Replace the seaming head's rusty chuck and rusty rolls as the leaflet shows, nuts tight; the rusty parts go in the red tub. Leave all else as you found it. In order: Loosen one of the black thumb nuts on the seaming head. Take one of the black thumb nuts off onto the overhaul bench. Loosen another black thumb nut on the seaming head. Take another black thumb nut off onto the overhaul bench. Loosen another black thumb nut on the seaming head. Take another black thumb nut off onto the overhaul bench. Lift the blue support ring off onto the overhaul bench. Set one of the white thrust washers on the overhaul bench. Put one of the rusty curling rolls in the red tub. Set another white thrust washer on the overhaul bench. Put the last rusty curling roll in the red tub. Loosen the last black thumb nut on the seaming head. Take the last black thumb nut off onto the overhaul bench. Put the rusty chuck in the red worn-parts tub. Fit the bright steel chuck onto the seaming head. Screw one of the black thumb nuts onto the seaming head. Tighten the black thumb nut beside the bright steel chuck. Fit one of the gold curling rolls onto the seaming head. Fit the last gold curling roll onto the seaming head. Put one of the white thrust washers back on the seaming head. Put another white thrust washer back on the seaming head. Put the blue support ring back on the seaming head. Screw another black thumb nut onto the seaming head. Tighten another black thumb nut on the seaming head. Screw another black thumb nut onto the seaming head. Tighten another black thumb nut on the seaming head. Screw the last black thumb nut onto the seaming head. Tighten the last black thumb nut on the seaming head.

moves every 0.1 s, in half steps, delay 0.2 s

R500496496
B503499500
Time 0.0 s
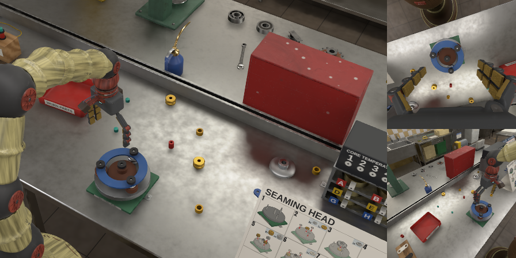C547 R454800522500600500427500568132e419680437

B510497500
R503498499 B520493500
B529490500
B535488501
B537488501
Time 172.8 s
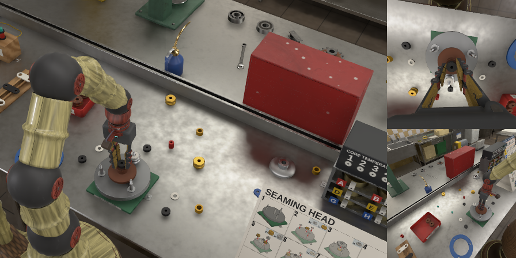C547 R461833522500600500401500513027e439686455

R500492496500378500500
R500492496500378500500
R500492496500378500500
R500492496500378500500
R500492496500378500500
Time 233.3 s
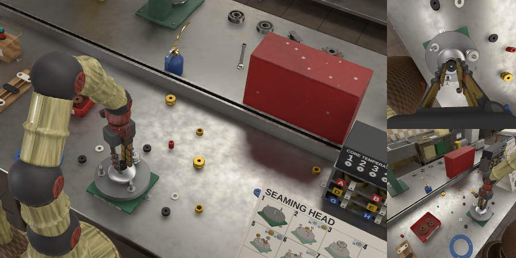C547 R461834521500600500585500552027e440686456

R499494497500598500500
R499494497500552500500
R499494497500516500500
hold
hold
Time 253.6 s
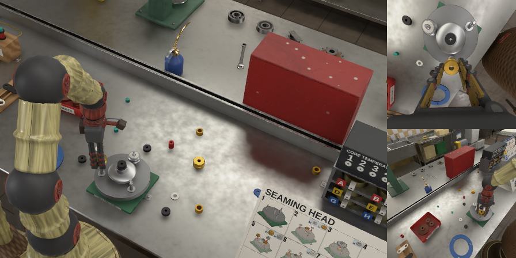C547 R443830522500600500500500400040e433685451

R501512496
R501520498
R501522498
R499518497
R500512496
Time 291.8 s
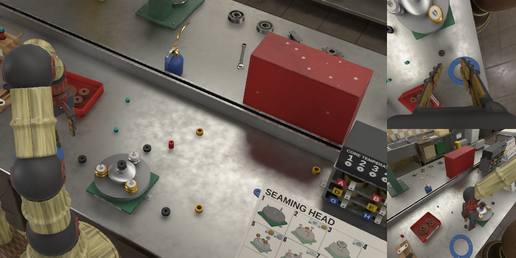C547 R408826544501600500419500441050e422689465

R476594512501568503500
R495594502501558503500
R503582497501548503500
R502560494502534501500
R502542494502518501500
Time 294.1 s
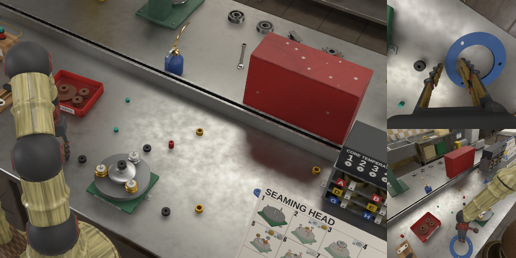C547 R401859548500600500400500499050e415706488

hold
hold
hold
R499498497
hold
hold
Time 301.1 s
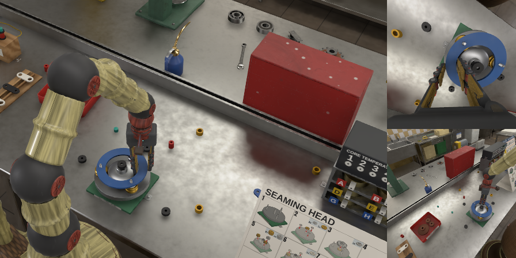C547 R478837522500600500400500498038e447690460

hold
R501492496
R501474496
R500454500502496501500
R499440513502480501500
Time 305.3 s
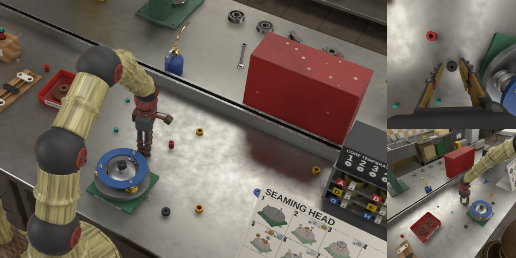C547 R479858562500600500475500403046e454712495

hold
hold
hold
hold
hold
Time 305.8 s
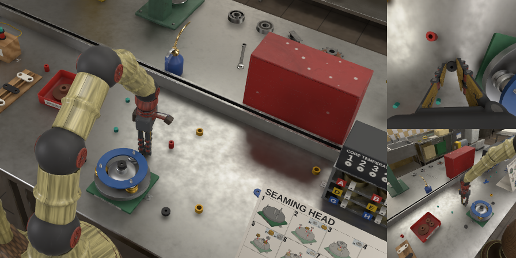C547 R479858561500600500475500403028e454712494

hold
hold
R501476498500498500500
R501454498500490500500
R500424500502472501500
R499406497500454500500
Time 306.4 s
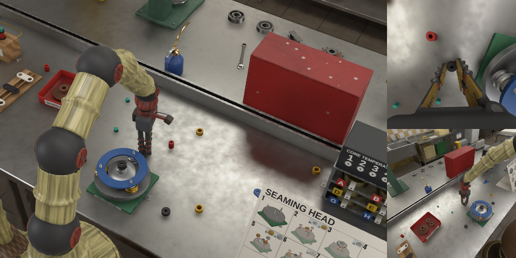C547 R479856562500600500476500403027e454710493

R501392498500442500500
R498392493500436500500
R491400475500428500500
R479416449500422500500
R466446422500424500500
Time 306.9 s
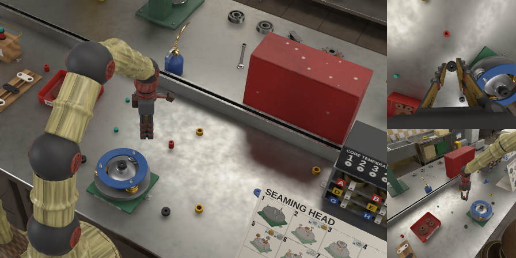C547 R479835561500600501513501401027e451700484

R459474407498430499500
R457494401497436501500
R462498412497442501500
R473508433497454501500
R484516459500466500500
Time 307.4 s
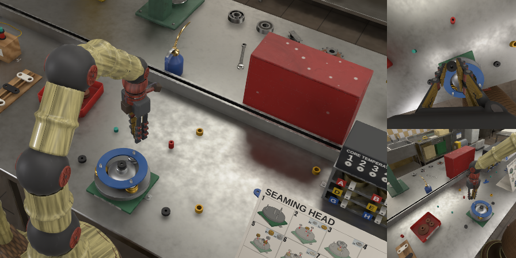C547 R471824543501600501569500428027e444689465

R493522480499482502500
R498520493
R501510498
hold
hold
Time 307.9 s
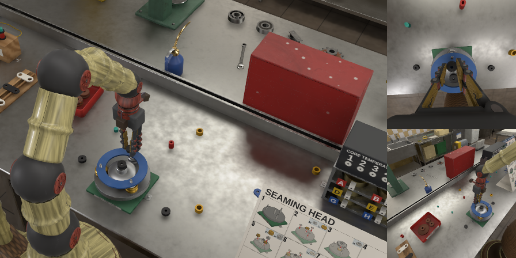C547 R467828534500600500585501448027e442688461

hold
hold
hold
hold
hold
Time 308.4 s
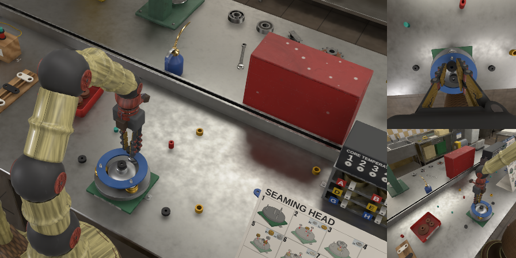C547 R467829534500600500585501447027e442688461

R500496496
hold
hold
hold
R502498501
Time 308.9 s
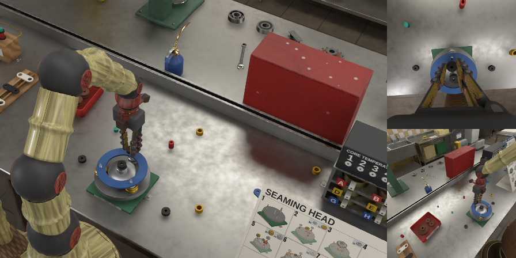C547 R467829534500600500585501447027e442688461

R505498504
R507500505
R508500507
R508500507
R506500507
R506500502
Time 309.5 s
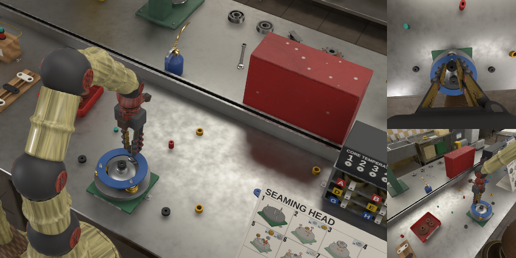C547 R468829536499600500585501447027e443689463

R503500499
R501502498
hold
R501500498
R501498498
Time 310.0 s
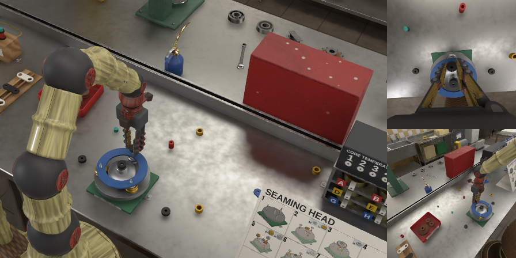C547 R469831536500600500585501447027e444690465

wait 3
R499498497
R499500497
R500502496
R501504496
R501504496
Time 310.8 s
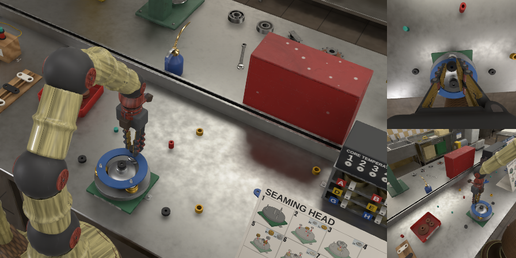C547 R469831537500600500585500447027e444690465

R499504497
R499500497
hold
hold
R500500496
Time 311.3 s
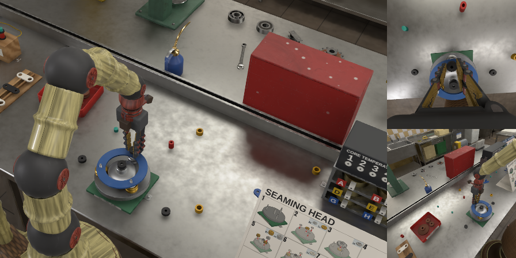C547 R469833537500600500585500447027e444691466

R499502497
R499506497
R499504497500508500500
R499502497500546500500
R499504497500590500500
R499504497500616500500
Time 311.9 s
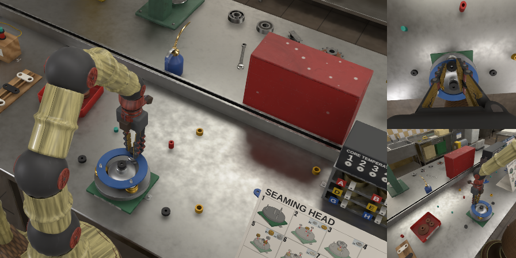C547 R469833537500600500583500444027e444691466

R500502496500622500500
R500502496500622500500
R498502495499622502500
R498502495499622502500
R498502495499622502500
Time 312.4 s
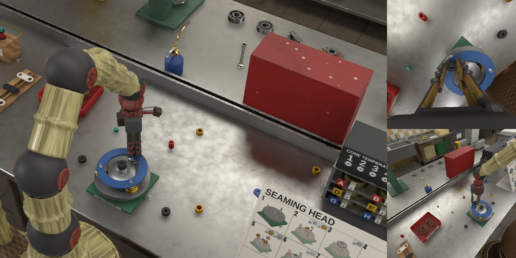C547 R469834537500600500499500400027e444691466

R498502495499622502500
R498502495499624502500
R497502497499624502500
R497502497499622502500
R495502496499622502500
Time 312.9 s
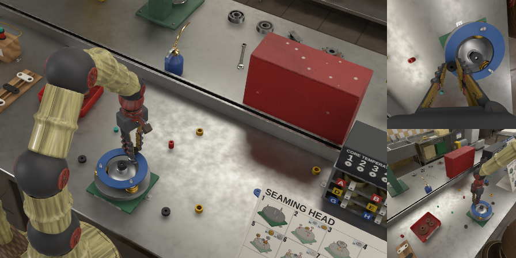C547 R470834537501600500419501442027e444691466

R495502496499622502500
R495502496501622503500
R497502497501622503500
R497502497501624503500
R497502497501624503500
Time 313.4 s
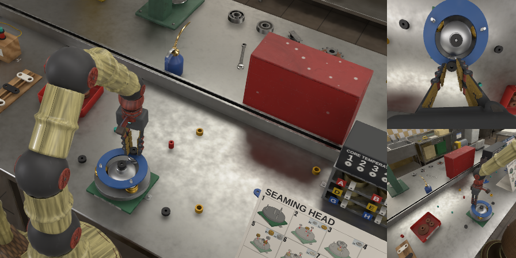C547 R470834537501600500409501541027e444691466

R496502499501622503500
R496502499501622503500
R496502499501622503500
R496502499502624501500
R496502499502624501500
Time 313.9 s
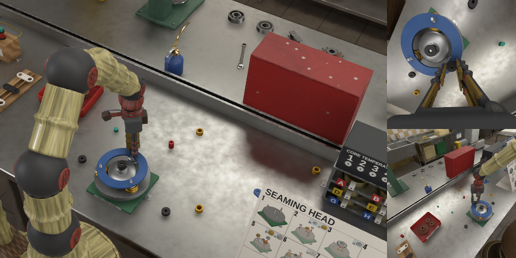C547 R470834537501600500500500600027e444691467

R496502499502622501500
R498502499502622501500
R498502499502622501500
R498502499502624501500
R499500497500616500500
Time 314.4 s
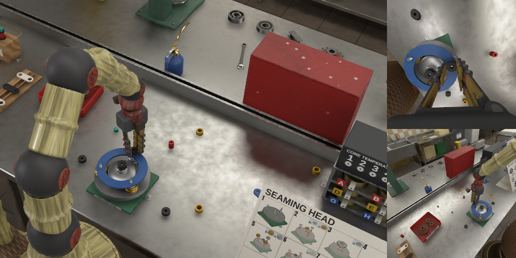C547 R469834537500600500581500559027e444691467

R499500497500576500500
R499500497502532501500
hold
hold
R499500497500500500510
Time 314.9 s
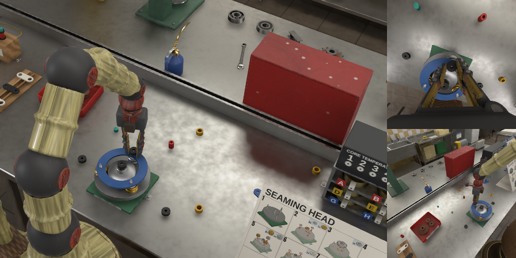C547 R469834537500600500599500487027e444691467

hold
hold
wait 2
R499500497
hold
hold
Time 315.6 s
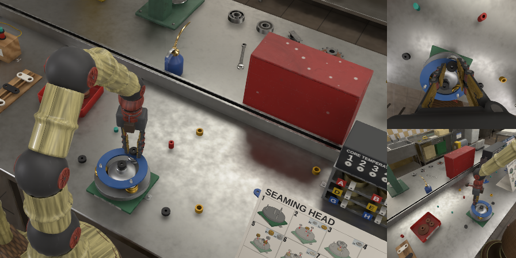C547 R469834537500600500599500487035e444691467

R501496496500494500500
R501496496500454500500
R501496498502410501500
R499496497502384501500
R499498497500380500500
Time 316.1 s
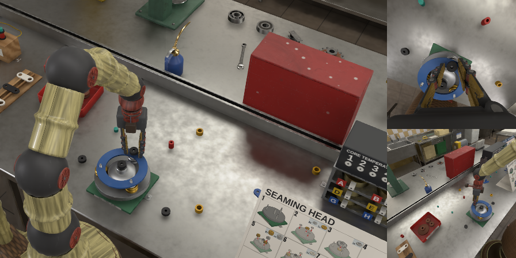C547 R469834537500600500600500506037e444691467

R500498496500380500500
R501498498500378500500
R501496496502378501500
R499496497502378501500
R500496496502380501500
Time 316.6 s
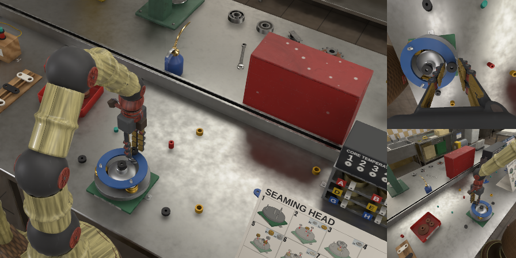C547 R469834537500600500545500589037e444691467

R499496497501380498500
R501496498501380498500
R501498498500378500500
R501498496500378500500
R501498496500380500500
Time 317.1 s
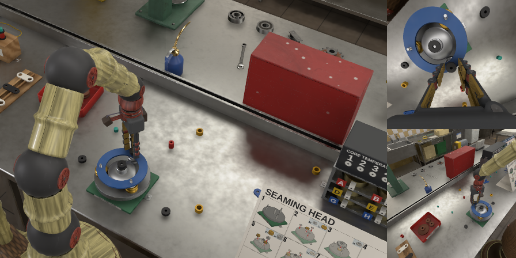C547 R469834537500600500445500584037e444691467

R500496496500380500500
R499496497500380500500
R499496497502378501500
R499496497502378501500
R501496496500380500500
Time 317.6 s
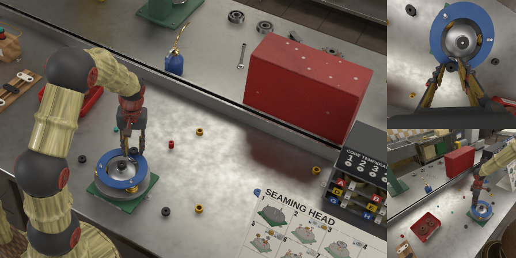C547 R469834537500600500400500495037e444691467

R501498498501380498500
R501498498502378501500
R499498497502378501500
R500496496500380500500
R500496496501388498500
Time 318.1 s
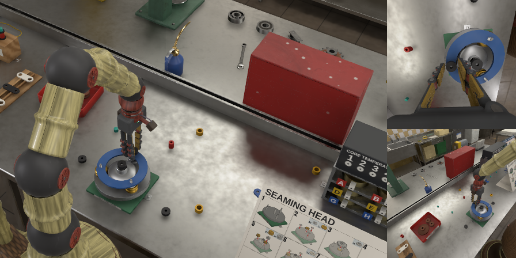C547 R469834537499600500465500406037e445691467

R499496497500426500500
R501496498502468501500
hold
hold
hold
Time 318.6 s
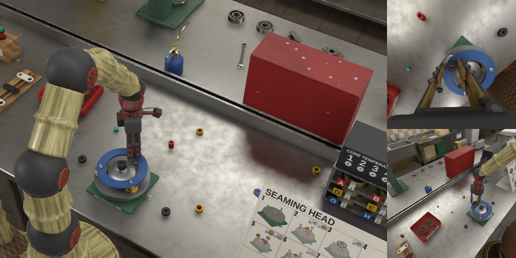C547 R469834537500600500518500402037e444691467

R499496497500500500482
hold
hold
hold
hold
hold
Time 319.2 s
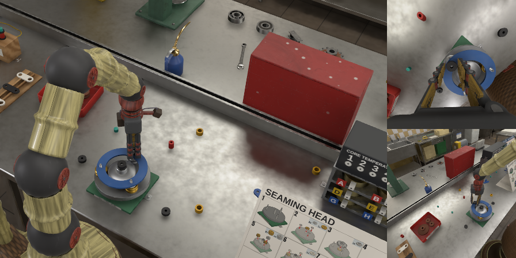C547 R469834537500600500518500402033e444691467

hold
hold
hold
hold
R501498498500526500500
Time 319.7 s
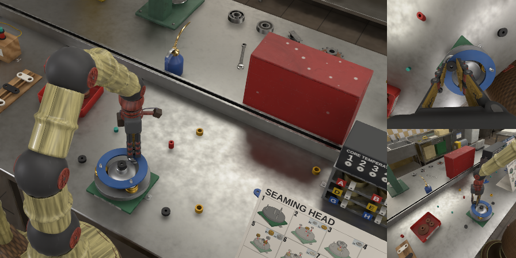C547 R469834537500600500518500402027e444691467

R501498498500570500500
R501498496500606500500
R500498496500618500500
R500498496500620500500
R500498496498622499500
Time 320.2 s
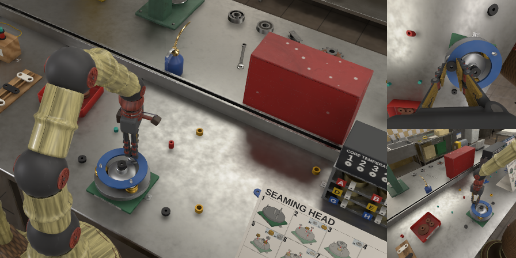C547 R469834537500600501458501409027e444691467

R500498496499622502500
R498496495499622502500
R498496495499620502500
R498496495499620502500
R498496495499622502500
